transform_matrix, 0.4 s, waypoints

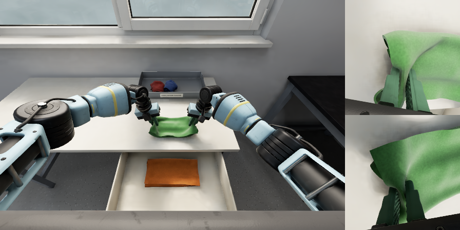R 607 -103 810, 1 27 -96, 0 96 27, 11. L 610 93 810, 0 -27 -96, 0 -96 27, 11. Base. Head 0 48. Camera 157 0 1378, 67 0 -74, 0 -100 0
right matrix: -1.000 0.005 0.008 0.607 0.007 0.962 0.273 -0.103 -0.006 0.273 -0.962 0.810; gripper: 0.011
left matrix: 1.000 -0.005 0.001 0.610 -0.004 -0.964 -0.266 0.093 0.002 0.266 -0.964 0.810; gripper: 0.011
base: 0.000 0.000 0.000
head: 0.001 0.837

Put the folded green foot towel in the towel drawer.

right matrix: -1.000 0.008 0.000 0.557 0.008 0.960 0.281 -0.103 0.002 0.281 -0.960 0.843; gripper: 0.006
left matrix: 1.000 -0.005 -0.004 0.560 -0.006 -0.963 -0.269 0.094 -0.002 0.269 -0.963 0.843; gripper: 0.006
head: 0.000 0.836
